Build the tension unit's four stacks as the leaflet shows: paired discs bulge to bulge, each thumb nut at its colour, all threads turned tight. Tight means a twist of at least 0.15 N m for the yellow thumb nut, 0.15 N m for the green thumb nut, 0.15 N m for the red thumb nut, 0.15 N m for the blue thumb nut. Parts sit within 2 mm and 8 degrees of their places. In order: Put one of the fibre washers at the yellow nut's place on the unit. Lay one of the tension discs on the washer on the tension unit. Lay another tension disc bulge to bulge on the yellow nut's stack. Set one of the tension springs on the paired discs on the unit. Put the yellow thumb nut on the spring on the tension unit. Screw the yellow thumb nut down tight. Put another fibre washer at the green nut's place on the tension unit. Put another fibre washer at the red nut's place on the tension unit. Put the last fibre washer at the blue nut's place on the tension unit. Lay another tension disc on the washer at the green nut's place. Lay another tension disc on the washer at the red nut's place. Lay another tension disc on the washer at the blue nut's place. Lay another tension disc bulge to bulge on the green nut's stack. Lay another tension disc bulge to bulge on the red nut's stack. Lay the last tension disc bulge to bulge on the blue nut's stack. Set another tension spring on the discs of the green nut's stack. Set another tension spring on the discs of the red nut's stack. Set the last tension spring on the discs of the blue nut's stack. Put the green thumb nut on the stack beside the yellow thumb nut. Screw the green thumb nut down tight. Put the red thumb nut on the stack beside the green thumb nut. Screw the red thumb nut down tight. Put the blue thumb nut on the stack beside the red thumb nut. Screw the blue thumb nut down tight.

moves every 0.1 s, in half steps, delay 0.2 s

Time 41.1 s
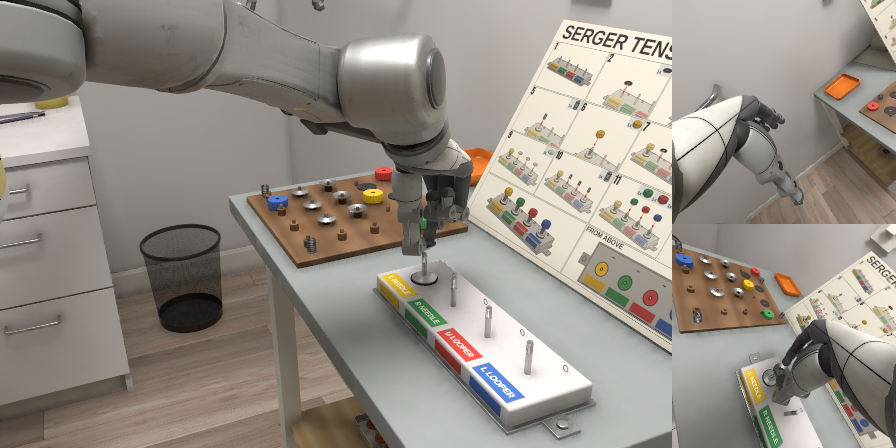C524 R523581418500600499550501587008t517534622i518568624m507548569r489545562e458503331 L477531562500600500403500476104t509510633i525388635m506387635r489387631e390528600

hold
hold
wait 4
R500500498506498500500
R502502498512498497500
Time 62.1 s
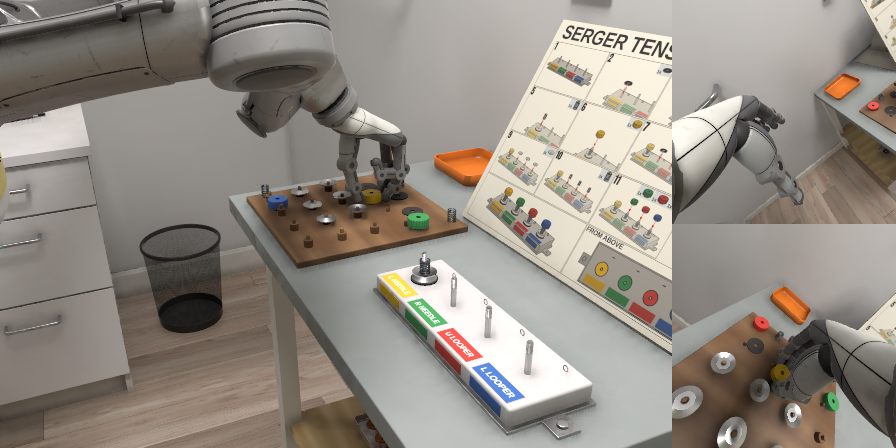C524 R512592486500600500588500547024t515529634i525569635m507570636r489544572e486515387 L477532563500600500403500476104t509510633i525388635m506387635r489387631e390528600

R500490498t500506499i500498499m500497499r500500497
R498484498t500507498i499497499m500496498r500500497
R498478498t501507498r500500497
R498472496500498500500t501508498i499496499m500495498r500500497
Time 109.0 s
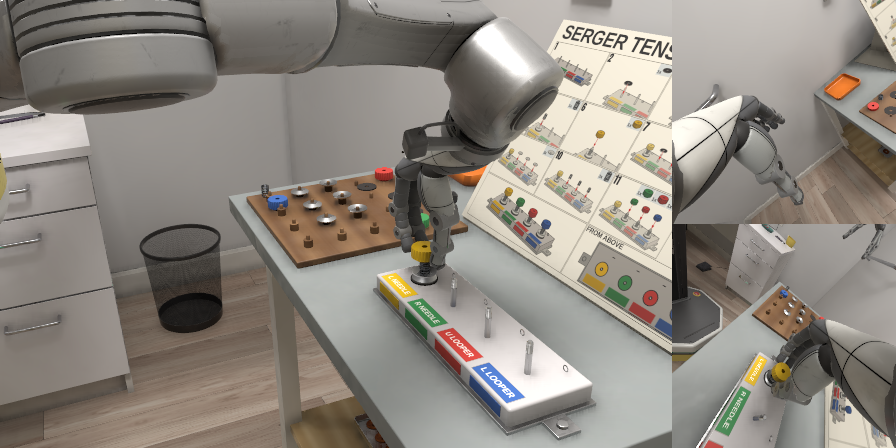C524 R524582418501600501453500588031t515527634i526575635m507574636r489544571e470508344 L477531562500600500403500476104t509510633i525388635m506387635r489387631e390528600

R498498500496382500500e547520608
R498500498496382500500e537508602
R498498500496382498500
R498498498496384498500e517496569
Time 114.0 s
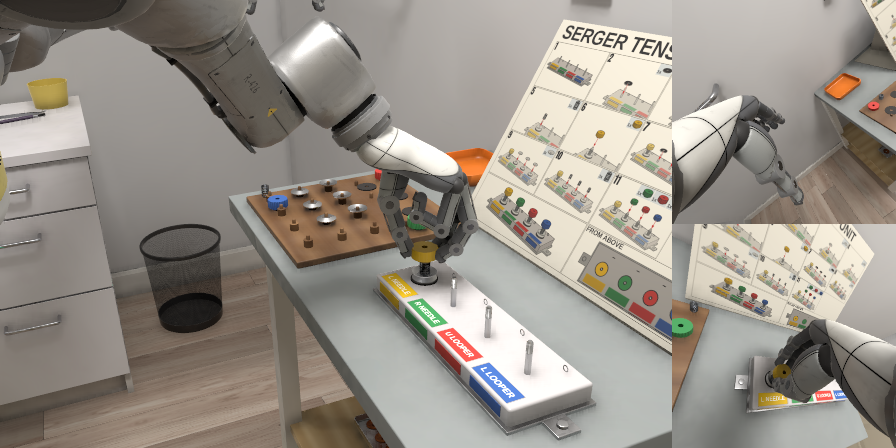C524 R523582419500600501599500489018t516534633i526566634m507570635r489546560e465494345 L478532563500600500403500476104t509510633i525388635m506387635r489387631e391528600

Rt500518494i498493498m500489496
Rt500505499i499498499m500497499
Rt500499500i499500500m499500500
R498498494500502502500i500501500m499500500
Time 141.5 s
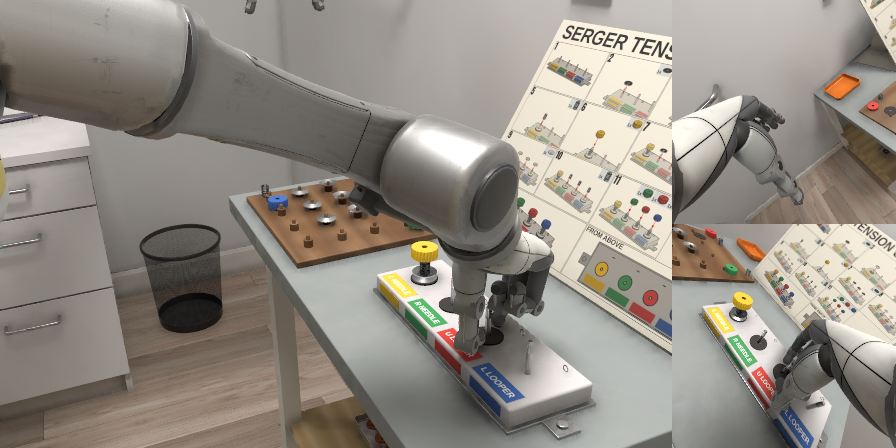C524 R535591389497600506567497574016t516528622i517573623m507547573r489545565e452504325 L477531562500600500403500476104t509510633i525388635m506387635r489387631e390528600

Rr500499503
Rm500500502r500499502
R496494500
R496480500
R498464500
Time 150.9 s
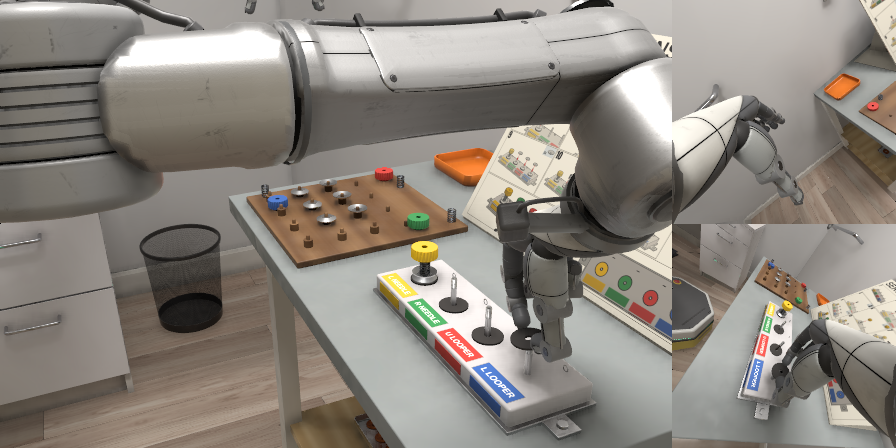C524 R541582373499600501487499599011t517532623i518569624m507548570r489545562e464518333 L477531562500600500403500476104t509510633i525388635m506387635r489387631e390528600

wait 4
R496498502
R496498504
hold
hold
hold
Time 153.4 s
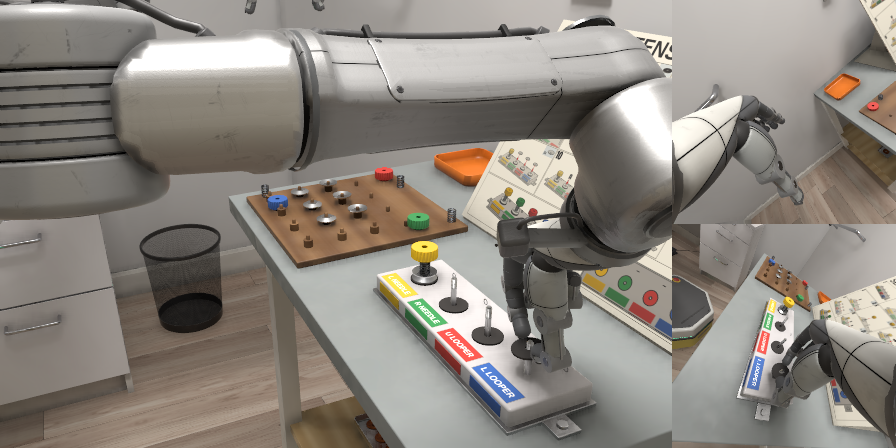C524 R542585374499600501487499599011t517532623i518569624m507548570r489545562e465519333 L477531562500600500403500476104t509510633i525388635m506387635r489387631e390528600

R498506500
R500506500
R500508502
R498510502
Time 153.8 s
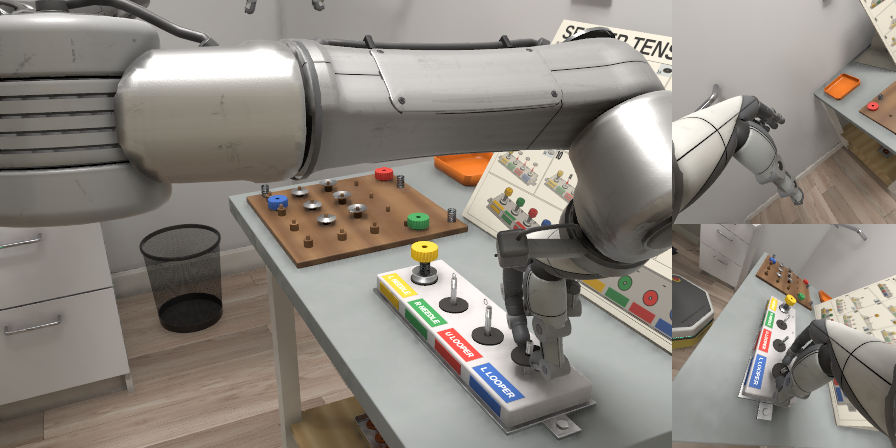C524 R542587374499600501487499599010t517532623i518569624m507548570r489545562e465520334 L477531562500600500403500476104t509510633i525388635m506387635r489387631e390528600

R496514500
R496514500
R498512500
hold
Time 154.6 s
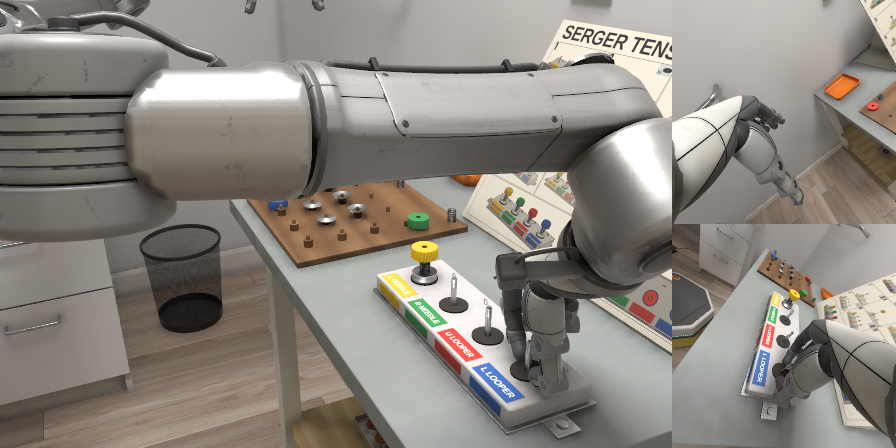C524 R542591374499600501487499599010t517532623i518569624m507548570r489545562e466522334 L477531562500600500403500476104t509510633i525388635m506387635r489387631e390528600

Rt500499500i500499500
Ri500501500
Rt500499500
Rt500498500i500502500
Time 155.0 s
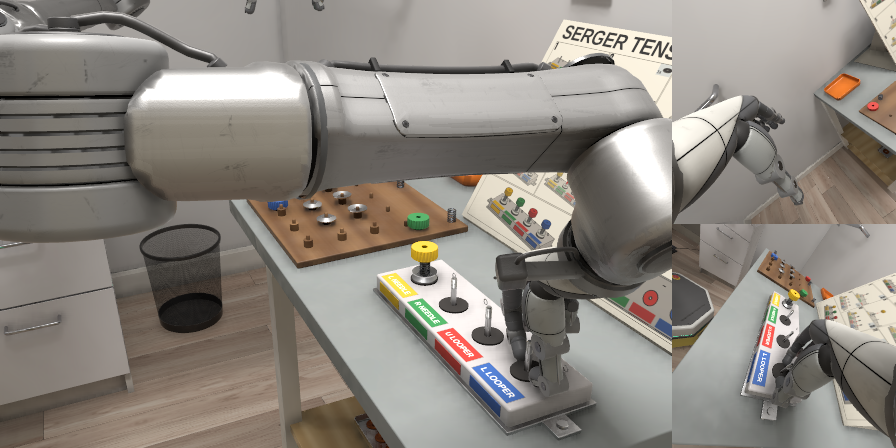C524 R542591374499600501487499599011t517532623i518569624m507548570r489545562e466522334 L477531562500600500403500476104t509510633i525388635m506387635r489387631e390528600

Rt499495500i499505500m500499505r500499504
Rt499494500i499506500m500499507r500499506
Rm500499508r500499506
Rr500499505
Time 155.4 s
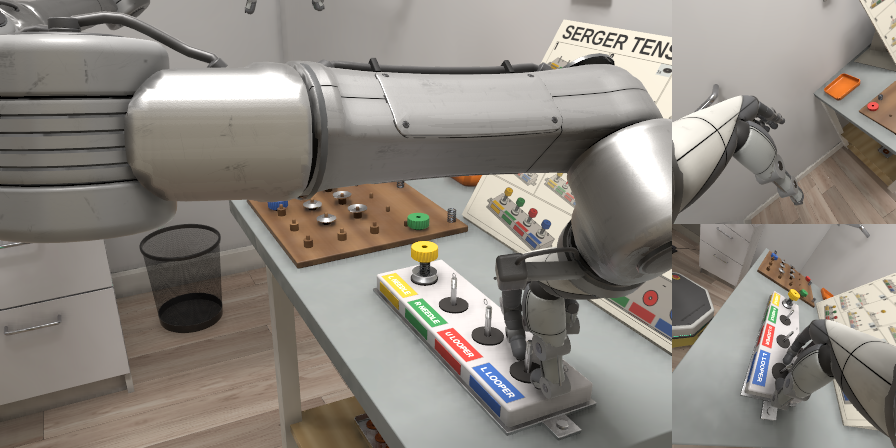C524 R542591374499600501487499599016t516528623i518573624m507547573r489544564e466522334 L477531562500600500403500476104t509510633i525388635m506387635r489387631e390528600

Rm500500503
Rr500500502
R498496500
R498488500
R496472500
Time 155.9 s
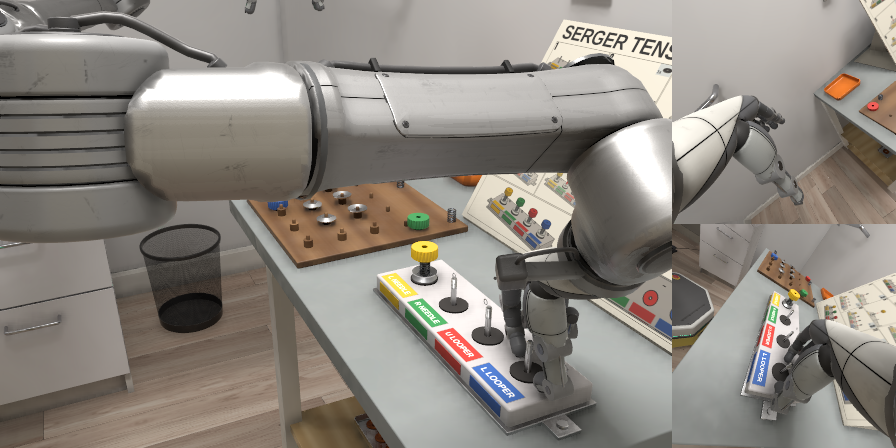C524 R542591374499600501487499599020t515525623i517576624m507547579r489543571e466522334 L477531562500600500403500476104t509510633i525388635m506387635r489387631e390528600

R496456500
R498444500
R492444510500502500500
R483450529500506500500e490470496
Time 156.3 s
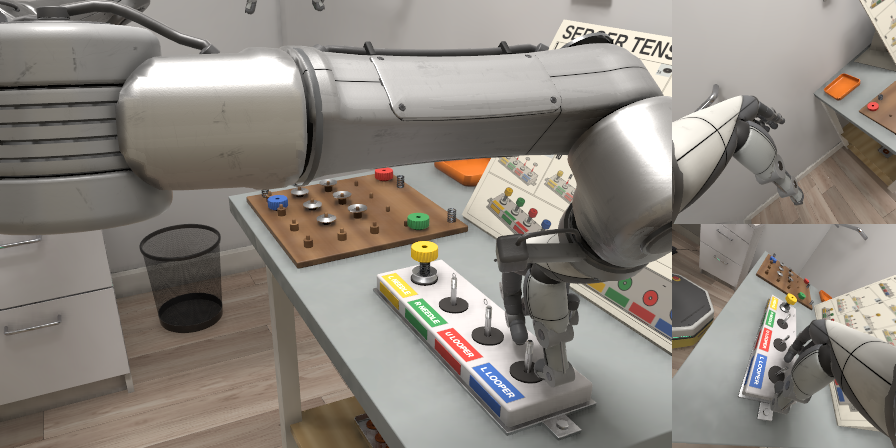C524 R542588374500600501487499599020t515525623i517576624m507547580r489543571e465520333 L477531562500600500403500476104t509510633i525388635m506387635r489387631e390528600

R470468555500512500500e486470491
R458482582500514500500e481476487
R446496600500516500500e483480489
R441500613500518500500e488478495
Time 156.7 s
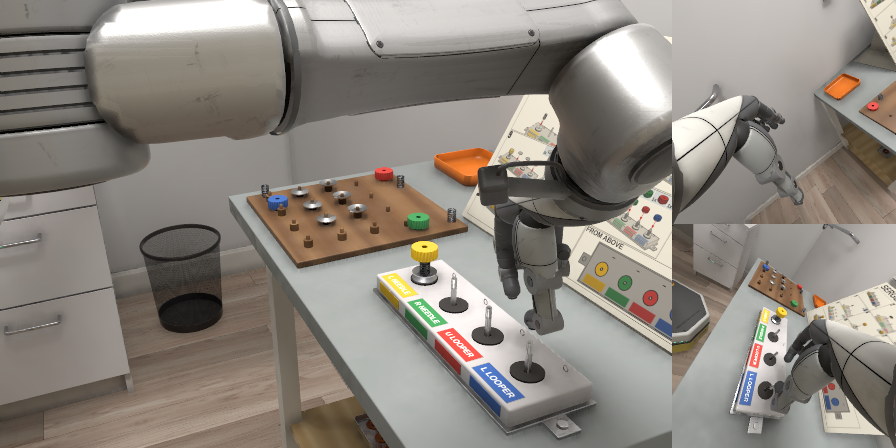C524 R539577380500600500492500600020t515525623i517576624m507547580r489543571e462514332 L477531562500600500403500476104t509510633i525388635m506387635r489387631e390528600

R437502617500520500500e494476502
R437502619502520500500
R437502619502520500500
R437502621502520500500
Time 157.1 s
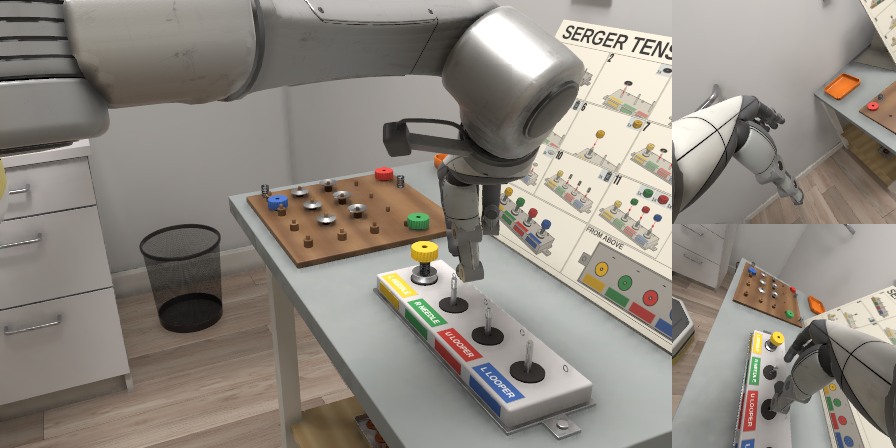C524 R530577399499600499502501600020t515525623i517576624m507547580r489543571e459509330 L477531562500600500403500476104t509510633i525388635m506387635r489387631e390528600

R435506621502520498500e524474539
R437510621502520498500e530470551
R437516619502520498500e537474562
R437520619502518500500e545490570
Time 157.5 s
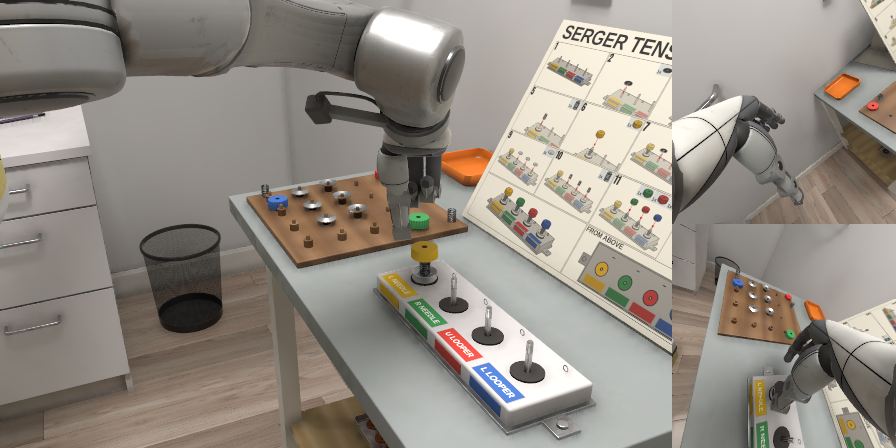C524 R516578426499600499519501598020t515525623i517576624m507547580r489543571e462504334 L477531562500600500403500476104t509510633i525388635m506387635r489387631e391528600

R439522613502518500500e549512568
R445524605502518498500e551532566
R452524592502516498500
R461522576502512498500
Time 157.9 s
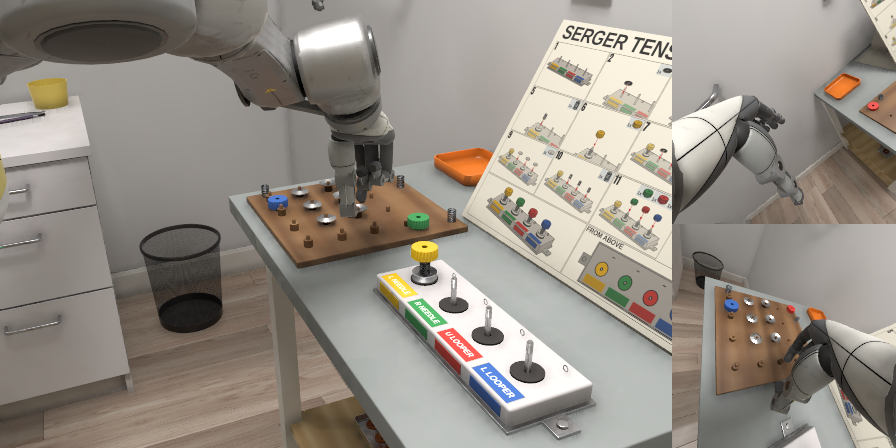C524 R504582450499600499531501595021t515525623i517576624m507547580r489543571e470501347 L477531562500600500403500476104t509510633i525388635m506387635r489387631e391528600

R470522553502508500500
R481522531502506500500
R493516512
R498510502
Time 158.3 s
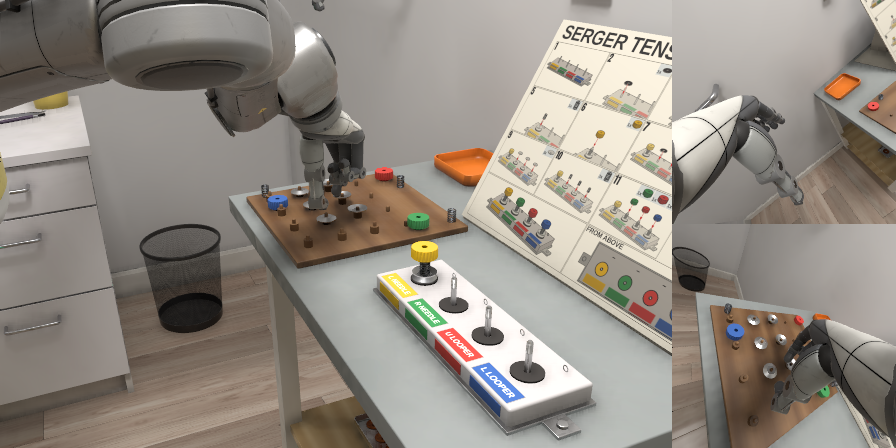C524 R496587466500600499540501592021t515525623i517576624m507547580r489543571e478508358 L477532563500600500403500476104t509510633i525388635m506387635r489387631e391528600

hold
R498500498
hold
hold
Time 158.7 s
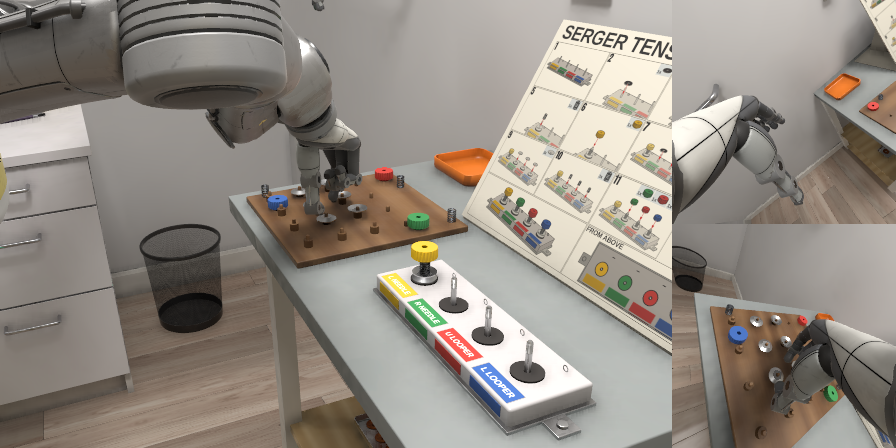C524 R495589468500600500541500591021t515525623i517576624m507547580r489543571e479512360 L477531562500600500403500476104t509510633i525388635m506387635r489387631e390528600

hold
hold
hold
R500500496
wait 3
R498508496t500501500i500499500
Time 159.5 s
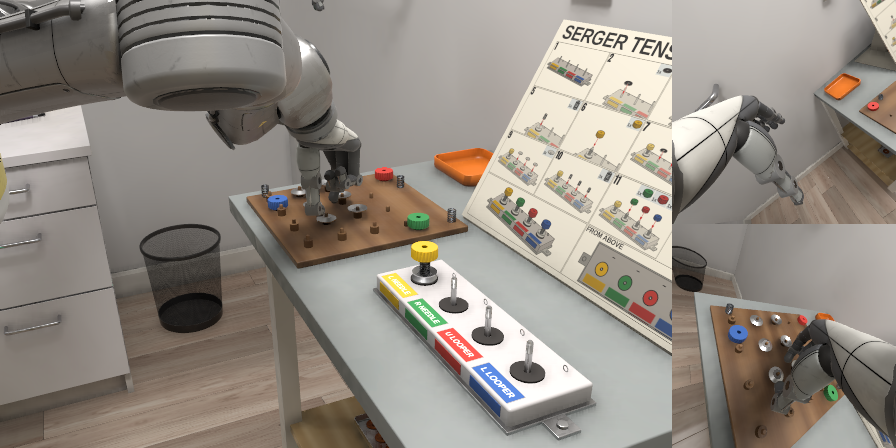C524 R495589467500600500541500591021t515525623i517576624m507547580r489543571e479512359 L477531562500600500403500476104t509510633i525388635m506387635r489387631e390528600

R498518494
R498522496
R500518498
hold
R498502498
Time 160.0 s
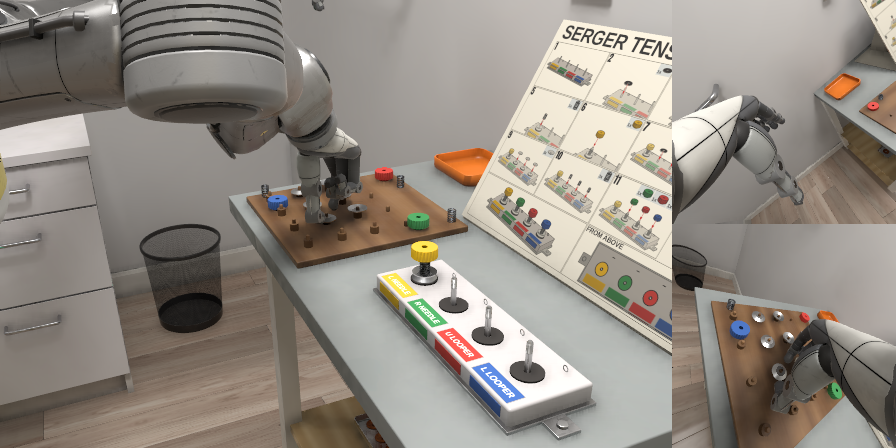C524 R495592467500600500541500591019t516526623i517575624m507547580r489543571e480514359 L477531562500600500403500476104t509510633i525388635m506387635r489387631e390528600

R498498498
hold
Rt500502500i500498500
R498498500t501506500i501495500
R498498502i501495500
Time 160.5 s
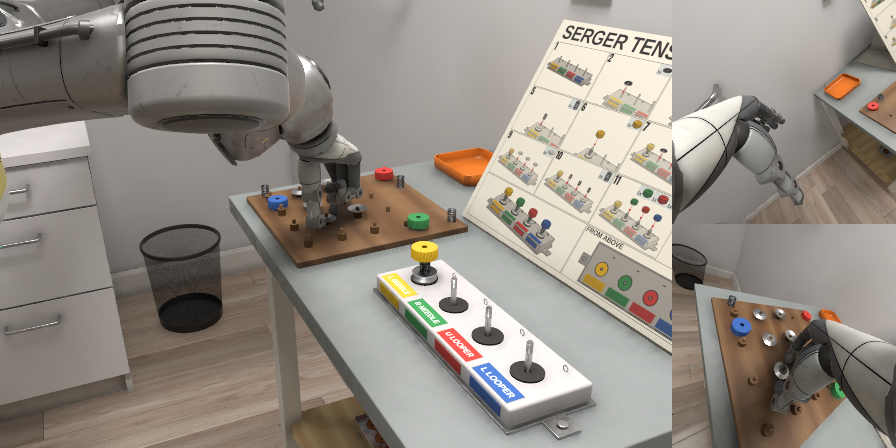C524 R495594467500600500541500591019t516526623i517575624m507547580r489543571e480516359 L477531562500600500403500476104t509510633i525388635m506387635r489387631e390528600

Rt501506500i501495500
Rt501506500i500495500
Rt500501500i500499500
R498500498t500503498i500497498
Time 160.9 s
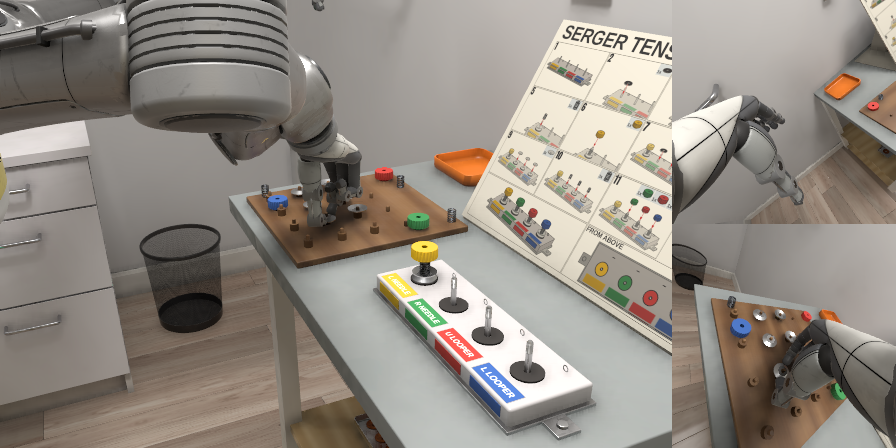C524 R495594468500600500541500591010t517532623i518570624m507547580r489543571e480516360 L477531562500600500403500476104t509510633i525388635m506387635r489387631e390528600

Rt500504498i501495498m500500497r500500497
Rt500504498
Rt500505499m500500496r500500497
Rt500505499m500500497r500500497
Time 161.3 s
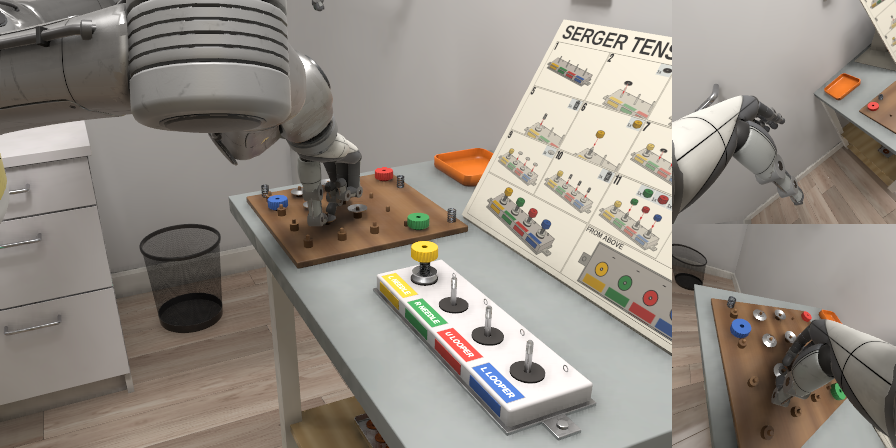C524 R495594468500600500541500591008t517533622i518568623m507547578r489544569e480516360 L477531562500600500403500476104t509510633i525388635m506387635r489387631e390528600

Rt500505499m500500497r500500497
R498494498t500505499m500500497r500500497
R498486498
R498478498t500504499m500500497r500501498
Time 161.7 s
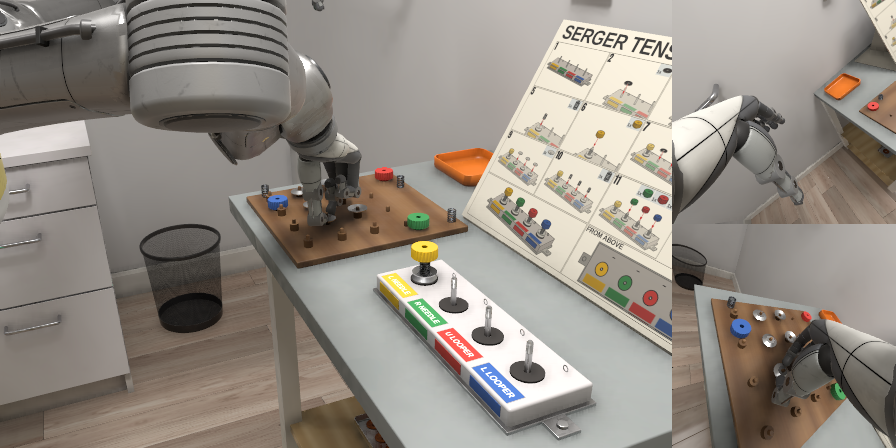C524 R495593468500600500541500591008t517533622i518568624m507547574r489544565e480516360 L477531562500600500403500476104t509510633i525388635m506387635r489387631e390528600

R500474496
R505468486e490468490
R515464469t500504499i501495498m500501499r500501499e481462479
R526466447500502498500e472464461
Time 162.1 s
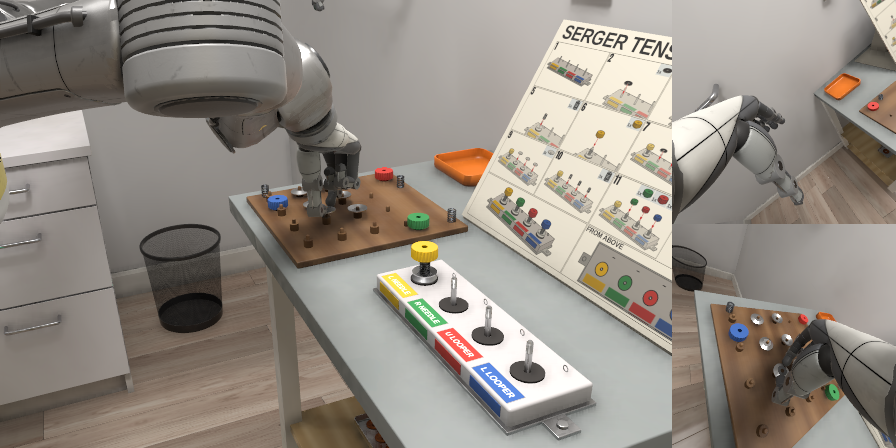C524 R495589467500600500541500591007t517534622i518568624m507547571r489544563e479513359 L477531562500600500403500476104t509510633i525388635m506387635r489387631e390528600

R537470428
R546472410500502498500
R554474398498500498500
R557474391498500496500
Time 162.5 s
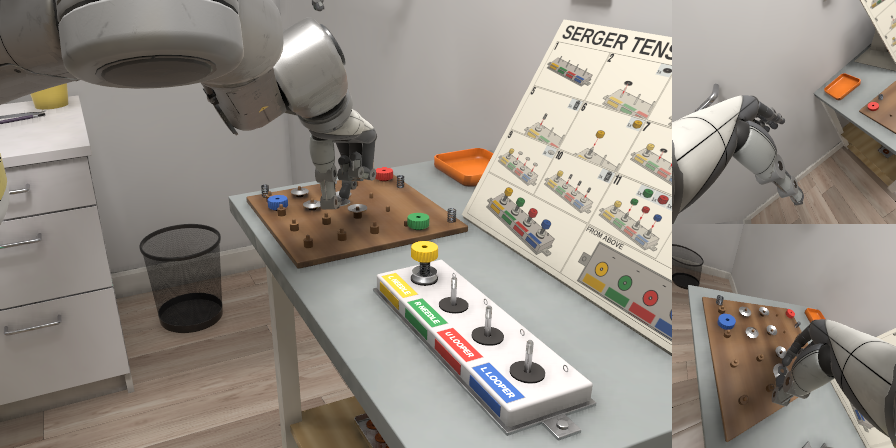C524 R501583456501600500542500591008t517534622i518568624m507548570r489545562e474506351 L477531562500600500403500476104t509510633i525388635m506387635r489387631e390528600

R557476391498502496500e452476446
R557482389e456484454
R557488389498502498500e462494460
R555494395e470504465
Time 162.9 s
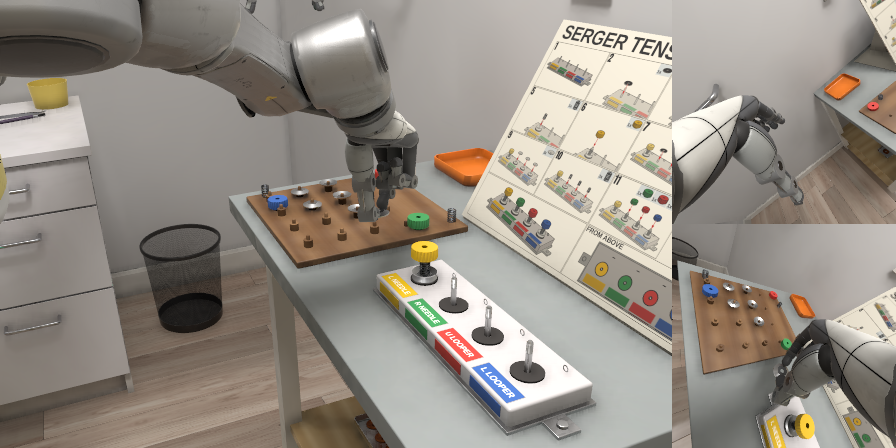C524 R513578434503600499543499590008t517534622i518568624m507548570r489545562e463501338 L477531562500600500403500476104t509510633i525388635m506387635r489387631e390528600

R552498402496502496500
R544500416
R535502430
R524510451
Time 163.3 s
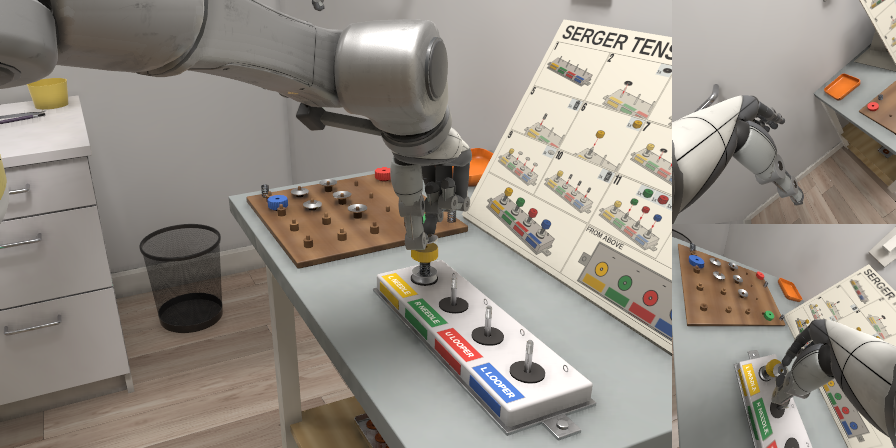C524 R525577413505600498544499590008t517534622i518568624m507548570r489545562e455501330 L477531562500600500403500476104t509510633i525388635m506387635r489387631e390528600

R515518469
R505520486
R502516496498500498500
R498510500
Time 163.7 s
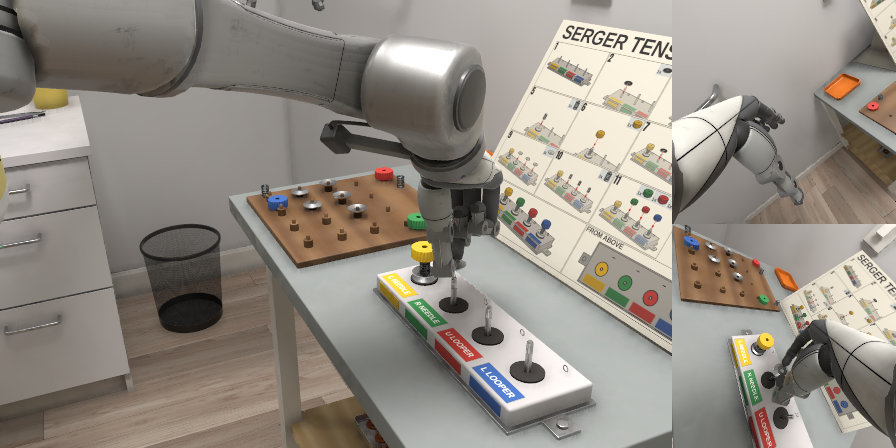C524 R529580404505600498544500590008t517534622i518568624m507548570r489545562e454503327 L477531562500600500403500476104t509510633i525388635m506387635r489387631e390528600

hold
R498500500
hold
hold
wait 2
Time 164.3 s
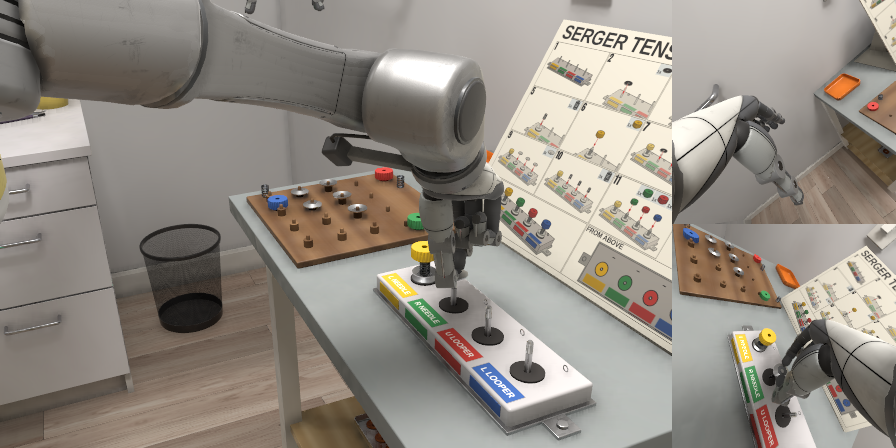C524 R530582403506600497544500590008t517534622i518568624m507548570r489545562e454504327 L477531562500600500403500476104t509510633i525388635m506387635r489387631e391528600

hold
R496498502
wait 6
R500498498506500498500
R500500496508500496500
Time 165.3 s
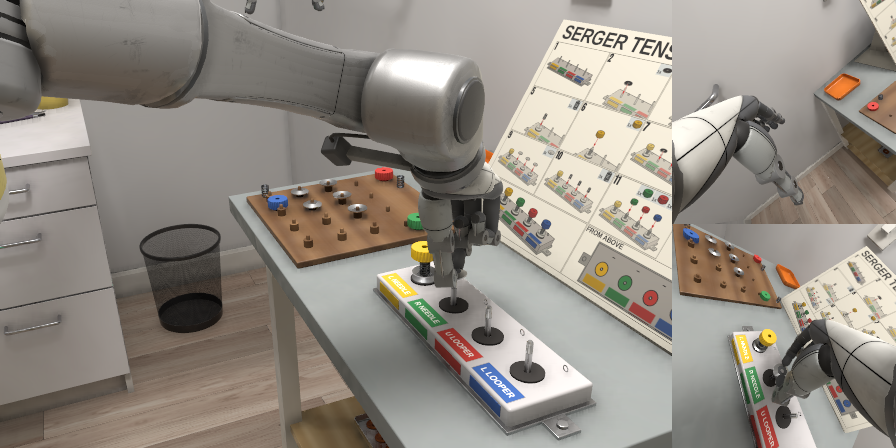C524 R529582404506600497544500590008t517534622i518568624m507548570r489545562e454504327 L477531562500600500403500476104t509510633i525388635m506387635r489387631e391528600

R500504496506500496500
R498506500
R498504500
R498504500
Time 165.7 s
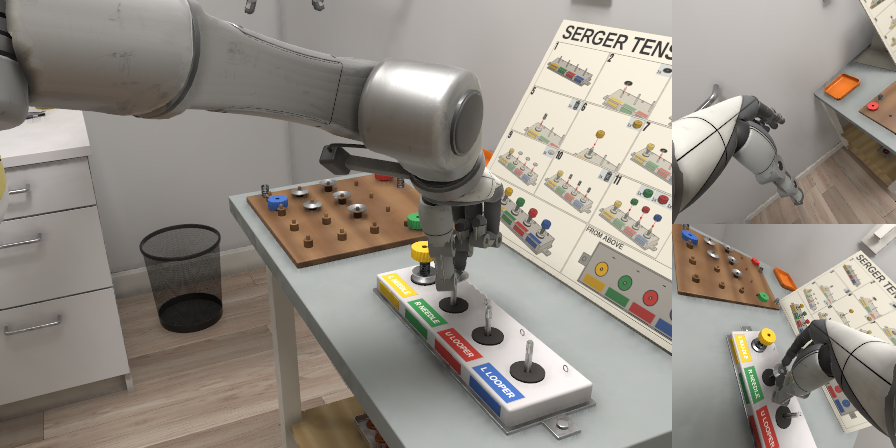C524 R530583403508600501544496590008t517534622i518568624m507548570r489545562e453505326 L477531562500600500403500476104t509510633i525388635m506387635r489387631e390528600

R498504500t500504499
R496506500e506500506
R496510500e506500506
R496510500e506502506
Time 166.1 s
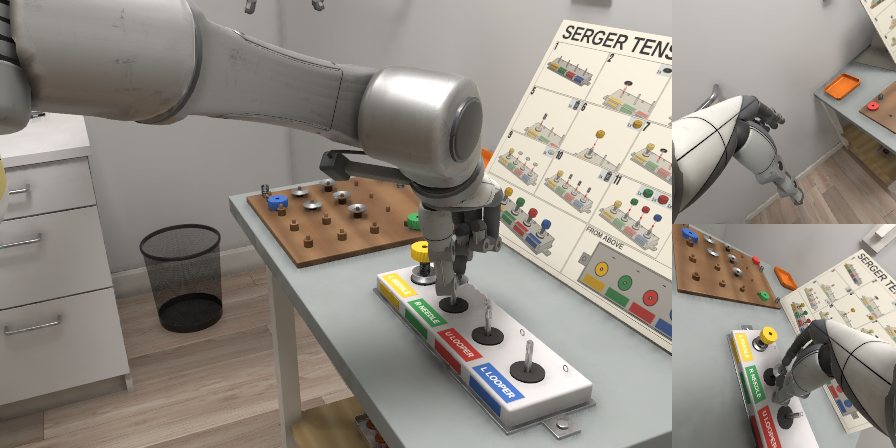C524 R530584403508600501544496590008t517534622i519568624m507548570r489545562e454506326 L477531562500600500403500476104t509510633i525388635m506387635r489387631e390528600

R496510502t499504499e508504506
R498508500t499504499e508504506
R498508500t499504499
R500506500t499504499
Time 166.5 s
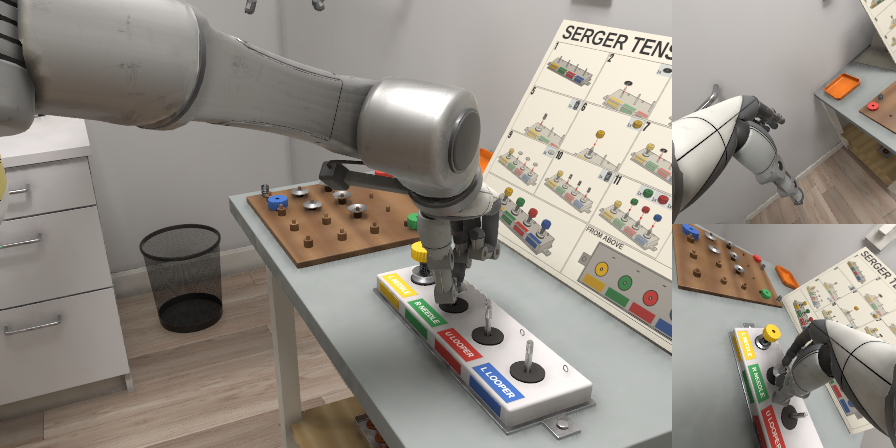C524 R530586404508600501544496590008t517534622i519568624m507548570r489545562e454506326 L477531562500600500403500476104t509510633i525388635m506387635r489387631e391528600

R500506500t499504499
R500508498t499504499
R498510498t499504499
R498512498t499504499
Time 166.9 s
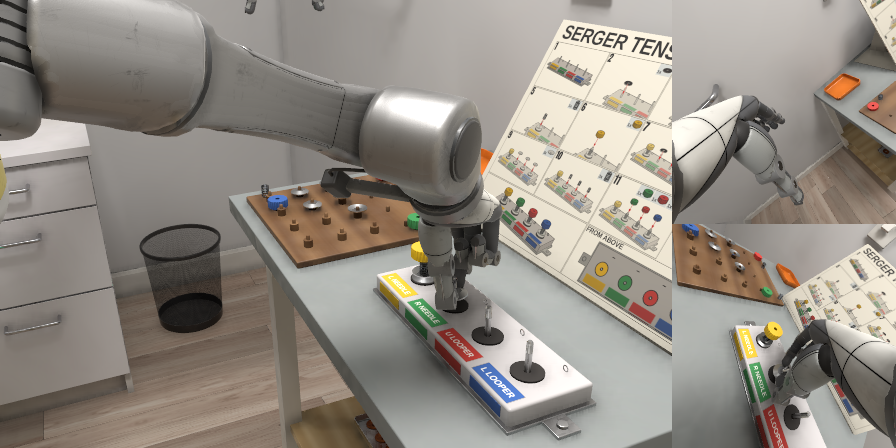C524 R530588404508600501544496590008t517534623i519568624m507548570r489545562e455506326 L477531562500600500403500476104t509510633i525388635m506387635r489387631e390528600

R498508500t499504499
R498502500502500500500t499504499
Rt499504499
Rt499505498
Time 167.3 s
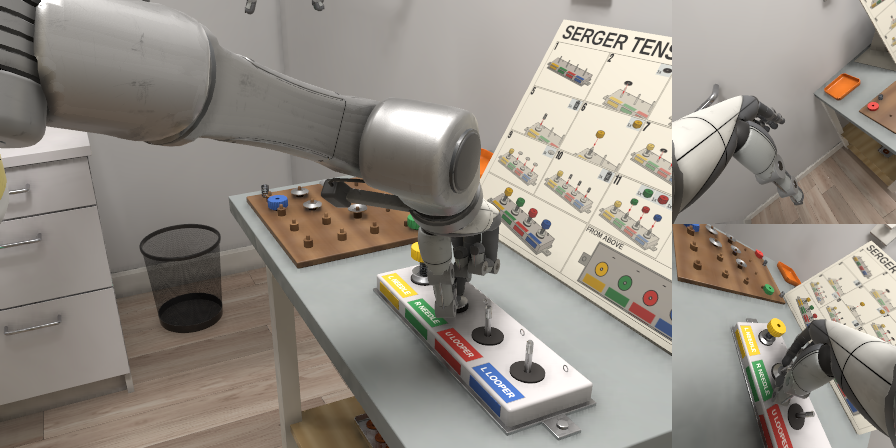C524 R530590404508600501544496590008t517533623i519568624m507548570r489545562e455507327 L477531562500600500403500476104t509510633i525388635m506387635r489387631e390528600

Rt499503499i500497499
Rt500501500i500499500
Rt500499500i500501500
hold
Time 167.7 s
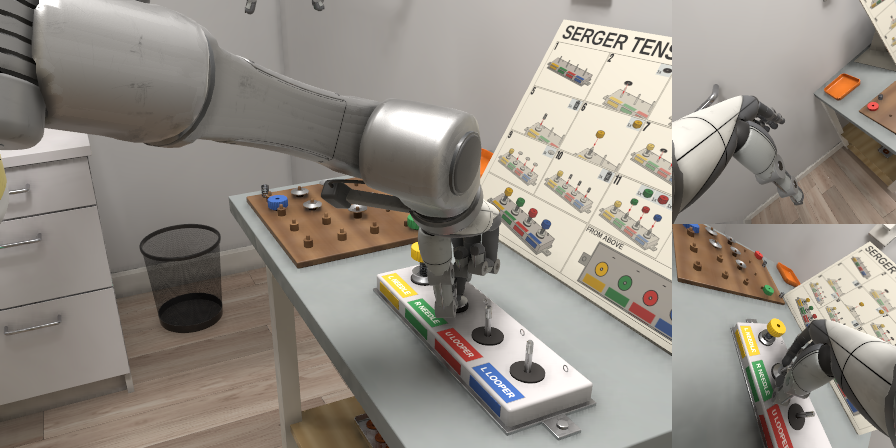C524 R530590404508600502544495590008t517534622i518568624m507548570r489545562e455507326 L477531562500600500403500476104t509510633i525388635m506387635r489387631e391528600

Rt500498500i500501500
Ri500502500
Rt499496500i499504500m500499503r500499503
Rt499493500i499507500m500499506r500499505
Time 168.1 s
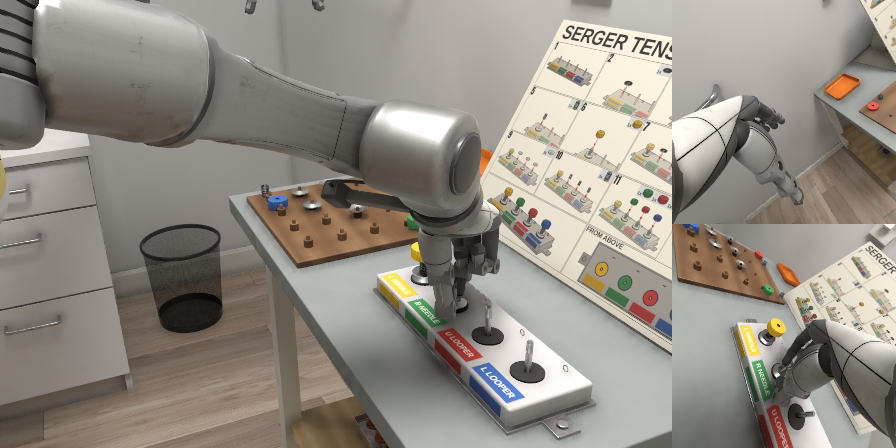C524 R530590404508600502544495590010t517532623i518569624m507548570r489545562e455507326 L477531562500600500403500476104t509510633i525388635m506387635r489387631e391528600

Ri499505500m500500507r500499506
Rt500497500m499500506r500499505
Rm499500504r500499504
hold
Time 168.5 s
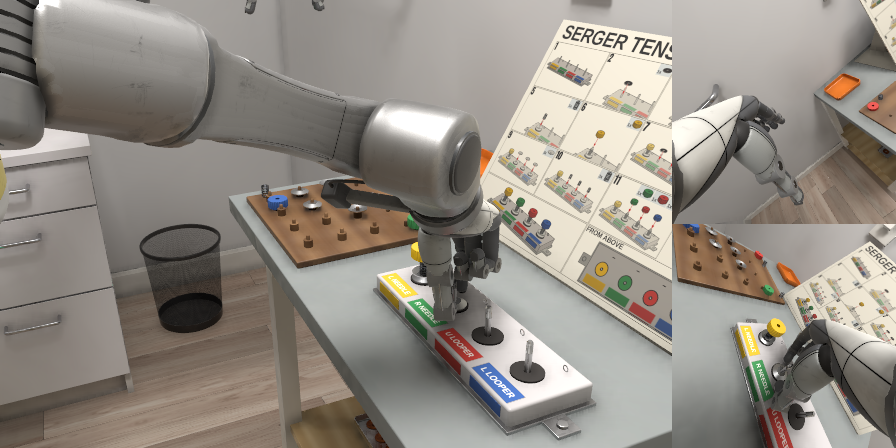C524 R530590404508600502544495590019t516526623i517575624m507547575r489544567e455507326 L477531562500600500403500476104t509510633i525388635m506387635r489387631e390528600

R498494500m500500501
R498482500m500500501
R498466500
R498452500
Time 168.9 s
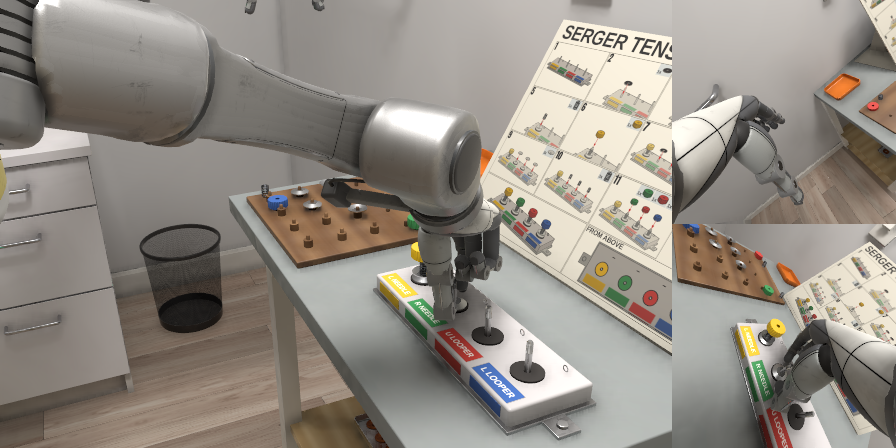C524 R530590404508600502544495590019t516526622i517576624m506547579r489543571e455507326 L477531562500600500403500476104t509510633i525388635m506387635r489387631e390528600

R496446502
R489448519500498500500
R478458539500496502500e507478516
R465476566498496502500
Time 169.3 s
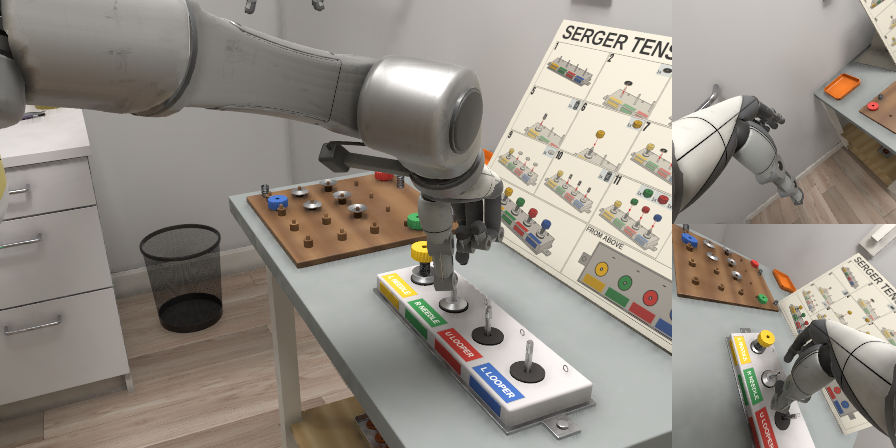C524 R530581404508600502544495590019t516526622i517576624m506547580r489543571e453505325 L477531562500600500403500476104t509510633i525388635m506387635r489387631e390528600

R454492586498496502500
R444504603498496504500
R441506609500496504500e542490550
R439508613500494502500e547494556
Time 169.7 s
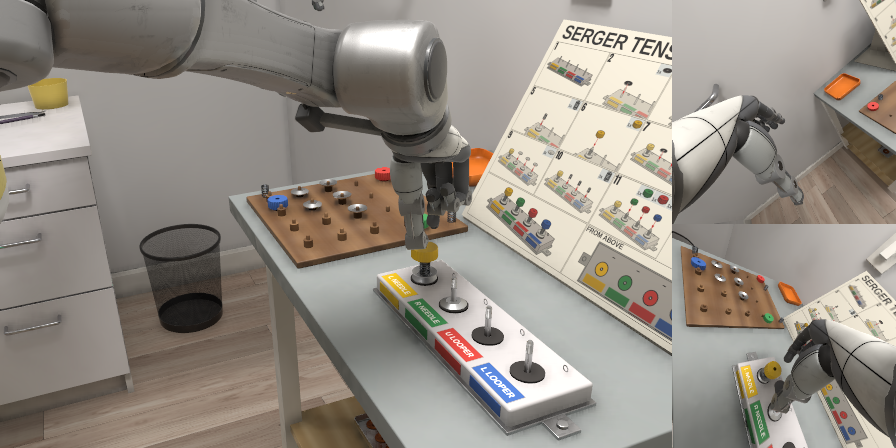C524 R522577418506600501541497591019t516526622i517576624m506547580r489543571e455501329 L477531562500600500403500476104t509510633i525388635m506387635r489387631e391528600

R439510613502494502500e549502560
R439514613502494504500e553510566
R439516611502494504500e553514572
R439516611500494502500e556524580
